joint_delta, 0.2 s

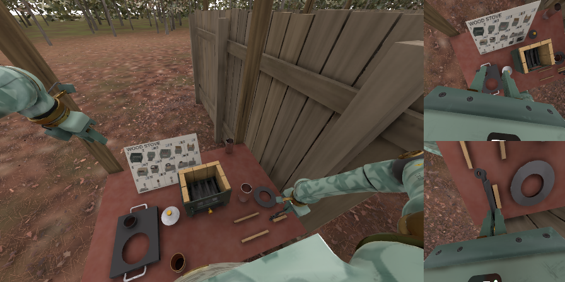R joints 54 68 -117 89 69 -32 -39, 257 -461 114, 4 -1 -100, 100 1 4, 5. L joints 86 48 -74 97 113 -100 50, 530 230 532, 30 -17 -94, -48 -88 0, 36. Torso joints 516. Base. Head -17 43. Camera 101 -25 839, 70 -22 -68, -30 -96 0

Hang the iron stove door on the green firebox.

R532545507560515455498495 B500500500
